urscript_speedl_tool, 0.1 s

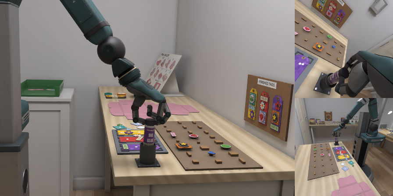R 18 237 905, 0 100 0, 99 0 -10, 14, tips 17 27 107, 18 66 108, 6 45 63. Base. Camera 343, 1 17 99, 100 -4 0

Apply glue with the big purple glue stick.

speedl(in_tool([0.002, 0.000, 0.016, 0.00, 0.00, 0.00]), a=5)
rq_move(255)
set_thumb([0.000, 0.000, 0.000])
set_index([0.000, 0.000, 0.000])
set_middle([0.000, 0.000, 0.000])
set_base([0.000, 0.000, 0.00])
